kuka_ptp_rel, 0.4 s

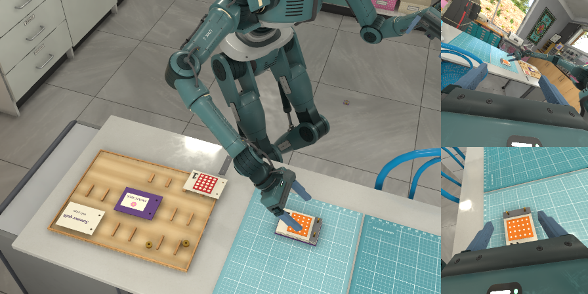R joints 72 71 -95 74 -45 29 -60, 575 -442 76, 65 38 -66, 51 -86 1, 94. L joints 24 20 11 106 -80 88 -28, 464 168 287, 23 -97 -7, -92 -24 32, 110. Torso joints 343. Base. Camera 1007 -1080 1136, -52 43 -74, 63 77 0

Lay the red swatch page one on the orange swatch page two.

R: PTP_REL {A1 -9.31, A2 14.42, A3 3.64, A4 12.04, A5 11.77, A6 -3.38, A7 -15.33}
R: GRIP(94.7)
L: PTP_REL {A1 0.00, A2 0.00, A3 0.01, A4 -0.06, A5 0.01, A6 0.01, A7 -0.05}
